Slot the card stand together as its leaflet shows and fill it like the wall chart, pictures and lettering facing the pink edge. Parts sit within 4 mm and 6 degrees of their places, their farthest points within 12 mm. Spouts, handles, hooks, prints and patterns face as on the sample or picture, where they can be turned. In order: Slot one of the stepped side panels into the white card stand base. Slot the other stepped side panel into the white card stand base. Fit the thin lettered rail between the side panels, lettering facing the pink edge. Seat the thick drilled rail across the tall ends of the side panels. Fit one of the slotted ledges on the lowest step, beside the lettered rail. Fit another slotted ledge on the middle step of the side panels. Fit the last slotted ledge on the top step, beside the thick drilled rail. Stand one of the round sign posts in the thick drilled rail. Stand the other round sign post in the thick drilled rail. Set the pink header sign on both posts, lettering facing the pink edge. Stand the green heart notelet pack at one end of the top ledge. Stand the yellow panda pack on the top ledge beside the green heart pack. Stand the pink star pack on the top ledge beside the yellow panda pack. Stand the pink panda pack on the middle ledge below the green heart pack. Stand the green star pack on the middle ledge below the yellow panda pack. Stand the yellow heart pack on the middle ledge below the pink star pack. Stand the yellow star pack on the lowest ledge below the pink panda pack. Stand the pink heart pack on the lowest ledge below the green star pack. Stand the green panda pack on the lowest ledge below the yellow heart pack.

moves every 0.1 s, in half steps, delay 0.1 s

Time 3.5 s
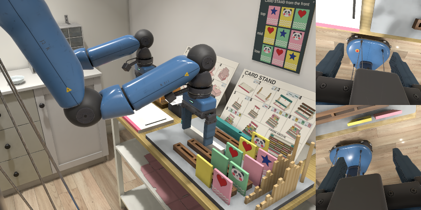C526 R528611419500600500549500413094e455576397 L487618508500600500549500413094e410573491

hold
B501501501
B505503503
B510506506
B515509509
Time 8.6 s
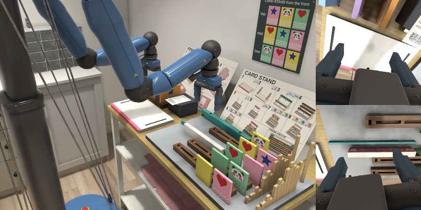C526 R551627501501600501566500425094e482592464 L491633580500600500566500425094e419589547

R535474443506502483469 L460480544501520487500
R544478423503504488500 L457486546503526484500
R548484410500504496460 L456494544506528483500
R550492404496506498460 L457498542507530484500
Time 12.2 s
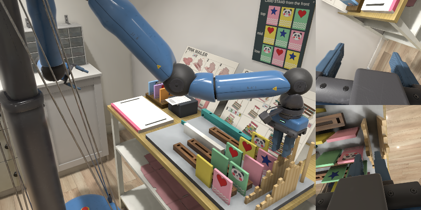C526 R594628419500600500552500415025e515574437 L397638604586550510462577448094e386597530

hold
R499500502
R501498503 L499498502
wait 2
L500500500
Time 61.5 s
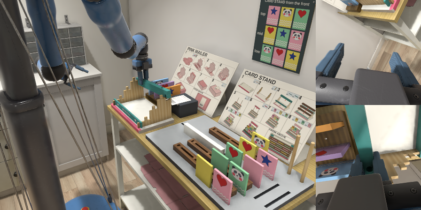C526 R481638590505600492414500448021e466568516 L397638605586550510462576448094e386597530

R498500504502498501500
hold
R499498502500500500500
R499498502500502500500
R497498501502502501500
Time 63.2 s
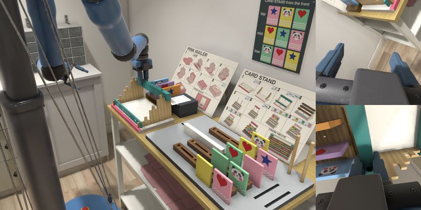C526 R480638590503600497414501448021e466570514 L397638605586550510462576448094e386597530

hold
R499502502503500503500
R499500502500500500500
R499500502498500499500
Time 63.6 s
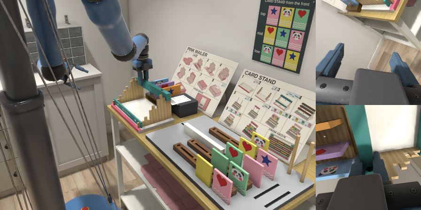C526 R480638590503600496414500448021e466570514 L397638605586550510462576448094e386597530

R499496502496498498500
R499494502495498498500
R498494504495500496500
hold
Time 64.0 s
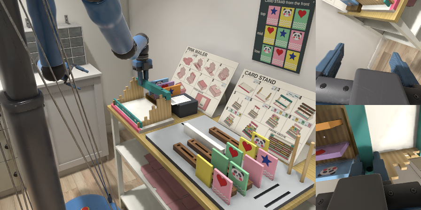C526 R480638590503600494414499448021e467568516 L397638605586550510462576448094e386597530

hold
hold
R499500502
R497504501
R497504501503498499500
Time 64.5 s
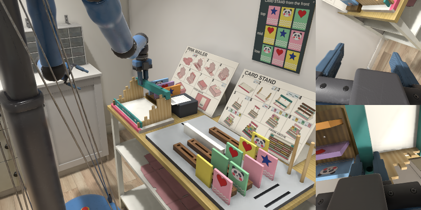C526 R480638591503600493414500448021e466567516 L397638605586550510462576448094e386597530

R498502499505500502500
R500502500506500505500
R500502500505500504500
R500504500505500504500
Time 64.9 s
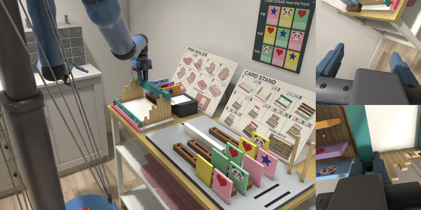C526 R480639591503600496415501448021e466569515 L397638605586550510462576448094e386597530

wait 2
R500502500503500503500
R499500502500500500500
R499500502498500499500
R499498502496500498500
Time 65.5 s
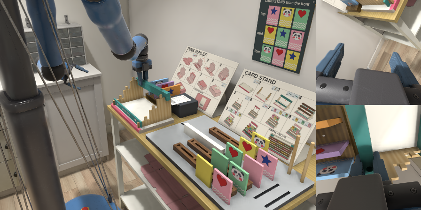C526 R480639591503600496415501448021e466569515 L397638605586550510462576448094e386597530

R499496502495500498500
R499494502
R499496502496500498500
hold
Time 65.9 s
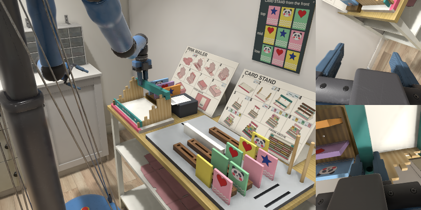C526 R480639591504600494415500448021e466567517 L397638605586550510462576448094e386597530

hold
R501498498501500498500
R502498496502500501500
R501500498504500502500
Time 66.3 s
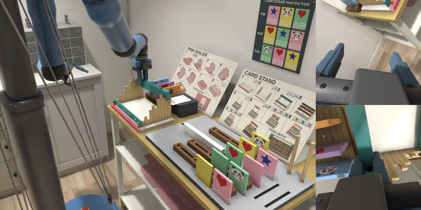C526 R480639591504600493415500448021e466567517 L397638605586550510462576448094e386597530

R499502497505500502500
R499504497505500502500
R501504498505500504500
R501504498505500504500
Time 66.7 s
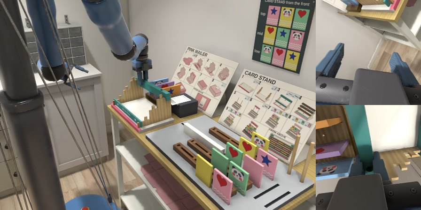C526 R480639591503600496415501448021e466569515 L397638605586550510462576448094e386597530

hold
hold
R500502500502500501500
R499500502500500500511
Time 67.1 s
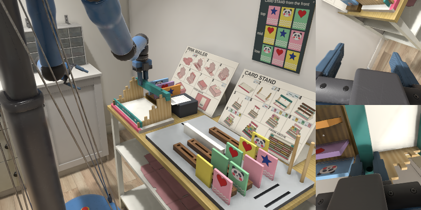C526 R480639591502600497415500448021e466570514 L397638605586550510462576448094e386597530

hold
hold
hold
R500496500
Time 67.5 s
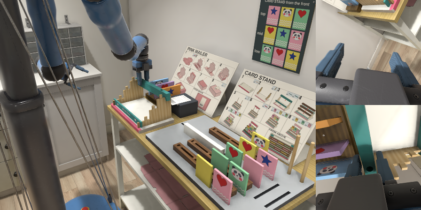C526 R480639591502600497415500448032e466569515 L397638605586550510462576448094e386597530

R501482498
R501466498
R501448494500498500500
R503438488500494500500
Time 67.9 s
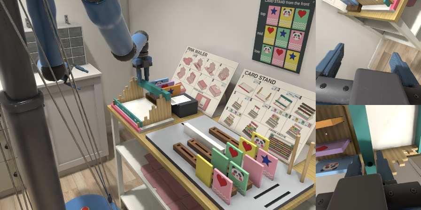C526 R480633591502600497415500448032e466570514 L397638605586550510462576448094e386597530

R507452485500484500500
R508474482498474499500
R508488482498466499500
R507492485500464500500
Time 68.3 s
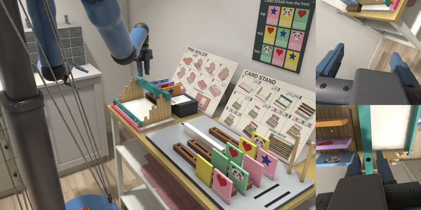C526 R481624587503600497424501436032e466573511 L397638605586550510462576448094e386597530

R505496485497464501500
R507496485497462501500
R506494487500462500500
R507496485498464499500
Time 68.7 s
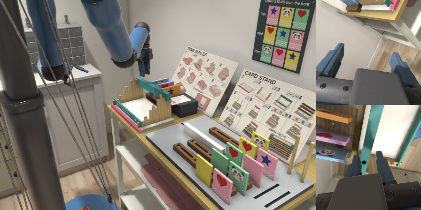C526 R483623584503600497446500416032e467575508 L397638605586550510462576448094e386597530

R507498485498464499500
R506496487500464500500
R506496487500464500500
R507498485498464499500
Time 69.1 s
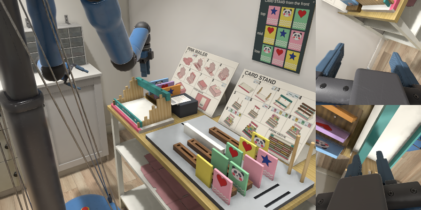C526 R484622581504600498471500404032e467577505 L397638605586550510462576448094e386597530

R505498485498464499500
R504498486498462499500
R506498487498462499500
R506498487498464499500
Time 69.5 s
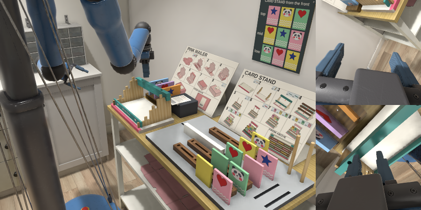C526 R485622578506600498500498400032e467579503 L397638605586550510462576448094e386597530

R506498487498464499500
R507498485498464499500
R507500485498464499500
R506500487498464499500
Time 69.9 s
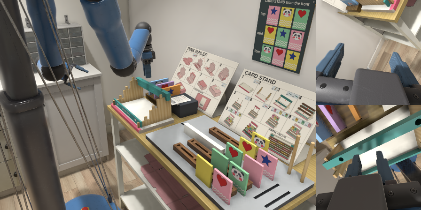C526 R487622575506600499525497403032e467581500 L397638605586550510462576448094e386597530

R506498487498464499500
R507498485498462499500
R507500485498464499500
R506500487498464499500
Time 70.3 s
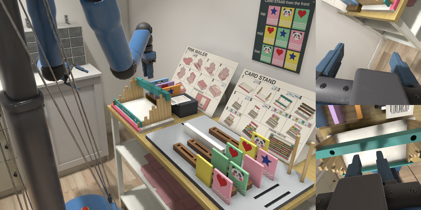C526 R488622572507600500554496416032e467583497 L397638605586550510462576448094e386597530

R504500486498464499500
R504498486498464499500
R506498487497462497500
R506500487499462497500
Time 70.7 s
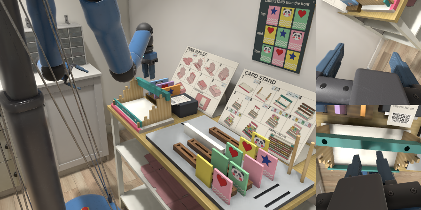C526 R489622570508600500573495432032e467585494 L397638605586550510462576448094e386597530

R507500485498464499500
R507500485498464499500
R506498487499464497500
R506498487499464497500
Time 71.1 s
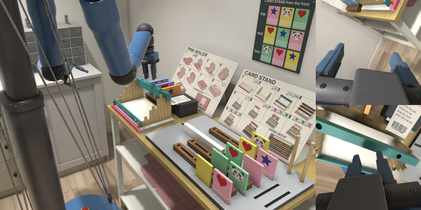C526 R491621566509600502591493459032e467586491 L397638605586550510462576448094e386597530

R506500487497464497500
R506500487497464497500
R506498487497464497500
R507500485497464497500
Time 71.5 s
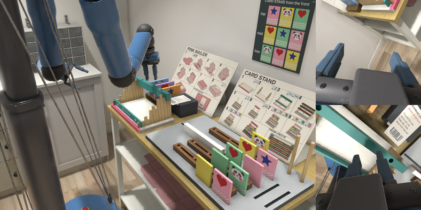C526 R492621563511599503599490486032e466588488 L397638605586550510462576448094e386597530

R507500485497464497500
R506498487496464498500
R506498487496464498500
R507500485497464497500
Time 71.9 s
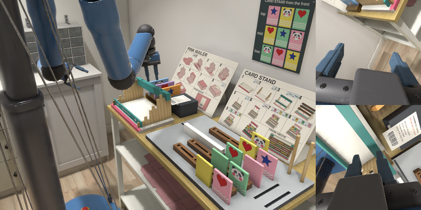C526 R494621560512599504598488515032e466589486 L397638605586550510462576448094e386597530

R507500485497464497500
R506498487497464497500
R504500486495462498500
R504500486495462498500
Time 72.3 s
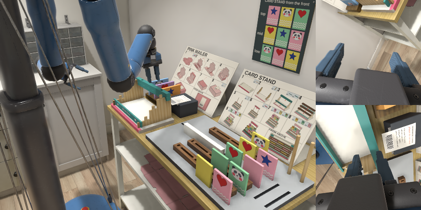C526 R495621557513599505590486542032e466590483 L397638605586550510462576448094e386597530

R506500487495464496500
R506500487495464496500
R506498487495464496500
R507498485496464498500
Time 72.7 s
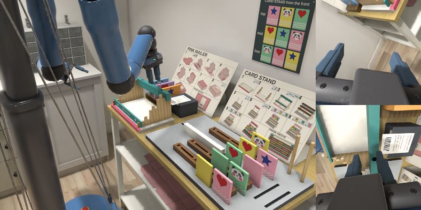C526 R496621554514599505573486567032e466591480 L397638605586550510462576448094e386597530

R507500485496464498500
R506500487495464496500
R506500487495464496500
R504500486495464498500
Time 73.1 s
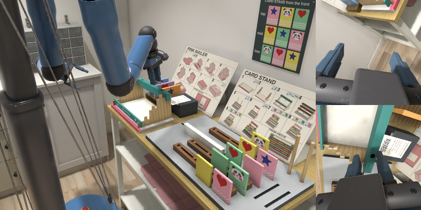C526 R497621552514599506554487583032e465592478 L397638605586550510462576448094e386597530

R504500486495464496500
R507500485495464496500
R507502485495464498500
R507502485495464498500
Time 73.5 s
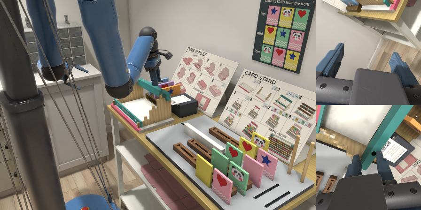C526 R499621548515599507525490596032e465593475 L397638605586550510462576448094e386597530

R506500487494464495500
R506500487494464495500
R506502487495464496500
R507504485495464498500
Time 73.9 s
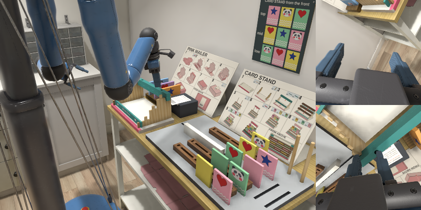C526 R500622545516598507497494600032e465594473 L397638605586550510462576448094e386597530

R505504485493464497500
R506502487493464497500
R507504485495464498500
R507506484495466498500
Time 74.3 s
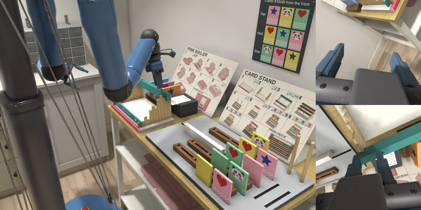C526 R501622543517598507472498596032e464594470 L397638605586550510462576448094e386597530

R506510481493470497500
R506514481493474497500
R507520484496484500500
R506524487497494501500
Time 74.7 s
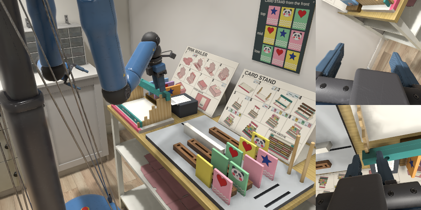C526 R503625539517598506450504587032e463595467 L397638605586550510462576448094e386597530

R501516494
hold
R500500500
hold
R500500500
R500506500498500499500
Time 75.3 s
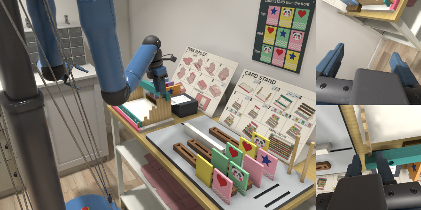C526 R503628537517598505448505585032e463595465 L397638605586550510462576448094e386597530

R497512501
R497518501
R498524499
R500524500
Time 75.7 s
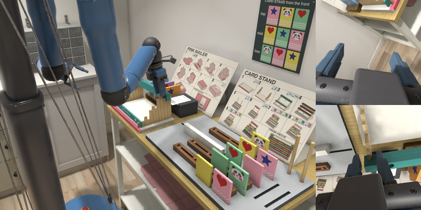C526 R503631537517598504448506585032e462595465 L397638605586550510462576448094e386597530

R500518500
hold
R500502500
R500500500500500500468
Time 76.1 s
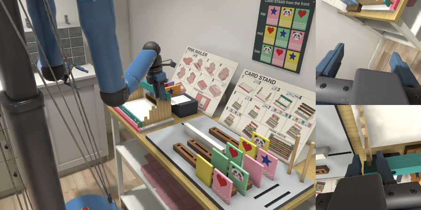C526 R503635537517598504448505585032e462596464 L397638605586550510462576448094e386597530

hold
hold
hold
hold
hold
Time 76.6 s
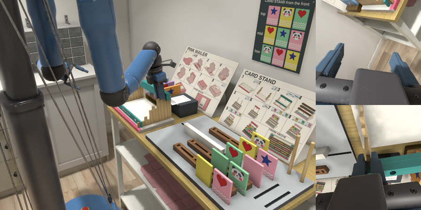C526 R503635537517598504448505585007e462596464 L397638605586550510462576448094e386597530

hold
R499504497
R499508497
R499510497
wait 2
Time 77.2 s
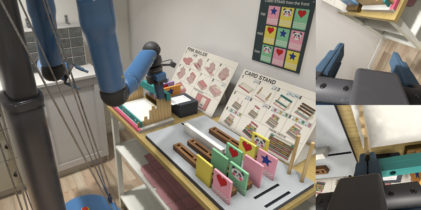C526 R503635537517598504448505585007e462595464 L397638605586550510462577448094e386597530

hold
R500512496
hold
hold
R500510496
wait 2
R501510494
R502512495
R501512494498500499500
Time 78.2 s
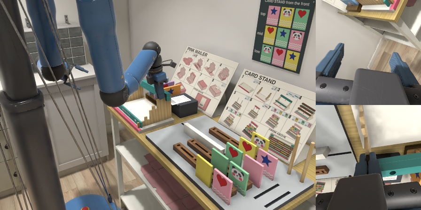C526 R503635537517598505448505585007e462596463 L397638605586550510462576448094e386597530

hold
hold
R501510494
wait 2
R502506496
R500502500498500499515
